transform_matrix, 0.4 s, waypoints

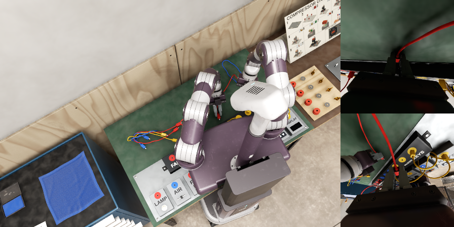R 283 -180 152, -31 34 -89, -59 -80 -10, 15. L 296 -58 14, -57 10 -81, -17 -98 0, 15. Base. Camera -282 248 1554, 40 -3 -91, -34 -93 -12
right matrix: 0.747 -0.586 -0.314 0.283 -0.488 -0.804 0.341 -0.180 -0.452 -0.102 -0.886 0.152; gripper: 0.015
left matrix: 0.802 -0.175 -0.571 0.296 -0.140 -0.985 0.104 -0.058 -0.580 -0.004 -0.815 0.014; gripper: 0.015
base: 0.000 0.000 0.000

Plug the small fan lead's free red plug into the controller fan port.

right matrix: 0.780 -0.547 -0.305 0.283 -0.442 -0.825 0.352 -0.179 -0.444 -0.139 -0.885 0.160; gripper: 0.000
left matrix: 0.828 -0.188 -0.528 0.299 -0.172 -0.982 0.080 -0.059 -0.533 0.024 -0.846 0.035; gripper: 0.008
